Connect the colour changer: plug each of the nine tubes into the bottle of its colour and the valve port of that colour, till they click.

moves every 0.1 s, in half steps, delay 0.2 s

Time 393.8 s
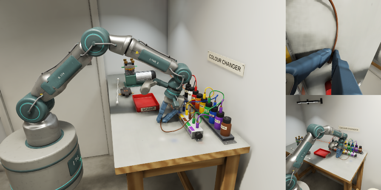C522 R513618461463593504408462510008e450520458

R513426494484460456500
R519418494481452446500
R522416491482448444500
R528410489481448446500
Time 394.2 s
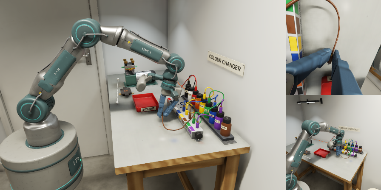C522 R515608460481598493402481496008e439509460

R531404490481450448500
R536394490479450448500
R538388488479450446500
R547384483477452447500
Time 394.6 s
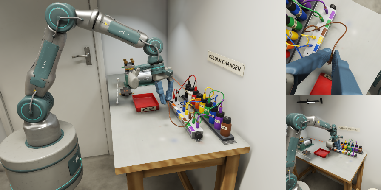C522 R521590458524595481409515460008e417495461

R557384478476456449500
R572394466477462451500
R582406455481470453500
R593426444486476457500
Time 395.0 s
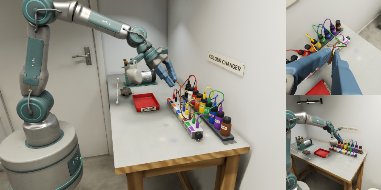C522 R531567455563576482439534429008e400489459

R596444441491482461500
R575466451494488470500
R550470463496494477500
R532478471497496486500
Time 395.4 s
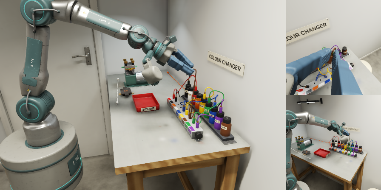C522 R551553444586550490466540415008e406490455

R533492474498496489500
R535496474496496488500
R533492474496496488500
R552496462492492480500
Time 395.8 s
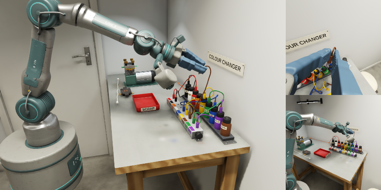C522 R558549440591542492474541413008e409492453

R578500443487488472500
R583524435481482470500
R569542440475476470500
R537568458468468471500
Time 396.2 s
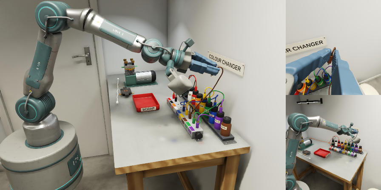C522 R569549432596529496485538409008e420496449

R508594477463460474500
R496604494465456474500
R500600506469456474500
R505580510480468480500
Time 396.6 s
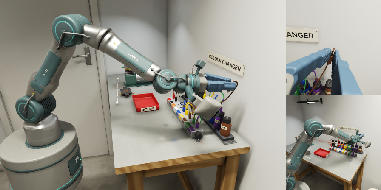C522 R579563423598511514512517402008e436508438

R505558508491484490500
R502528507
hold
hold
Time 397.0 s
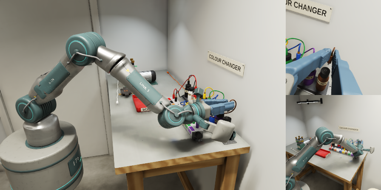C522 R580581423594502535535499406008e447522429

hold
hold
hold
hold
R499496504
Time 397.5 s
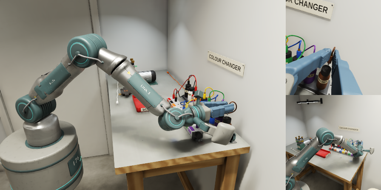C522 R580582424594503535535499406008e448523429

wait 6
R499504502
R499512502
R499516504
R499512504
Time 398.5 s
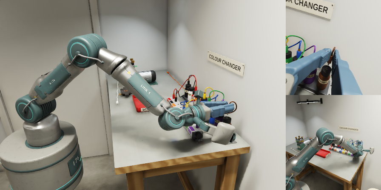C522 R580582424594503535535499406008e448523429

R497510501
R497508501
R497510501
R499512504
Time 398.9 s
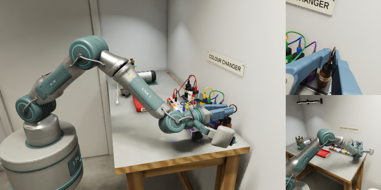C522 R580586424594502535535499406008e449525428

R499516502500500500500
R499518502
R499518502
R499518502
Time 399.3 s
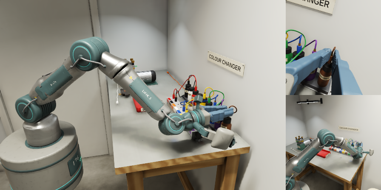C522 R580587424594501535535499406008e451526428

hold
hold
R499522502
R499528502
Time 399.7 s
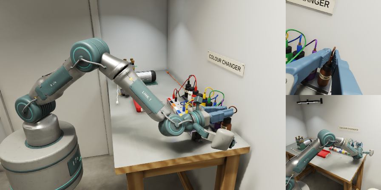C522 R580587424594501535535499406008e451527428

R499532502
R499534502
R501534503
R501532503
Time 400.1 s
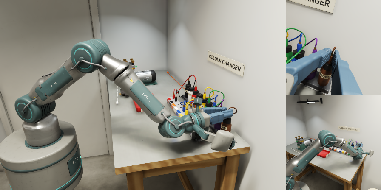C522 R580588424594499535535499406008e451528428

R501518503
R501504503
R499496502
R499492502
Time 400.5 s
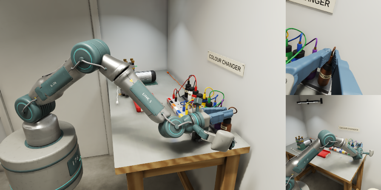C522 R580588424594500535535499406008e452528428

hold
hold
R495494502
hold
hold
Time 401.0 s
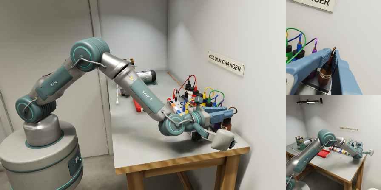C522 R580588424594503535535500406008e450526428

hold
R497494501500500500510
R497494501500500500507
hold
R497500503
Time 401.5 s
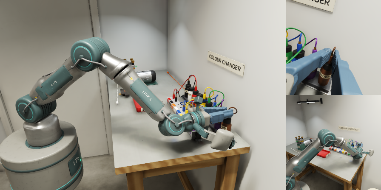C522 R580588424594502534534499406009e450526428

hold
hold
hold
hold
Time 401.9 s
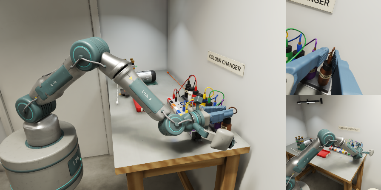C522 R580588424594502534534499406015e450526428

hold
R475492493495500515500
R445486480488500532500
R409472465482500543500
R390470458482500549500
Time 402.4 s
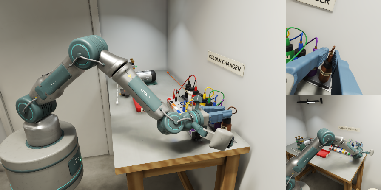C522 R577588423593509534535500406015e449524428

R390462458487504548500
R404456465498512542485
R434450482526534529500
R461444501551556517500
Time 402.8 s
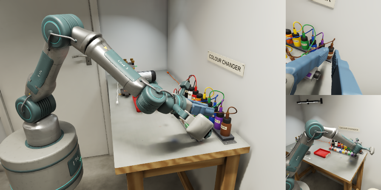C522 R556581415586541530532502405015e430506430

R473426526567566508500
R472406547570564502500
R471396568563552497500
R474398582555540496500
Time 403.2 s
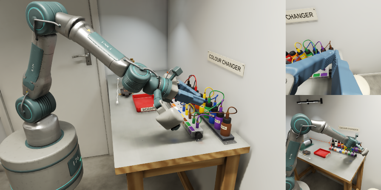C522 R547566418591541510489545412000e410493442

R480408595546528497500
R483416605537520497500
R488430615532514499500
R492442623532510501500
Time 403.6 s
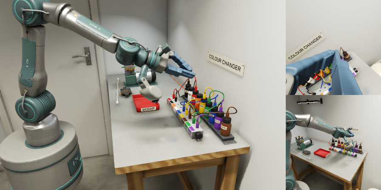C522 R543549434593537502473570434000e399489450

R496458628529506502500
R499470632529506502500
R502486635530504505500
R504500636530504506500
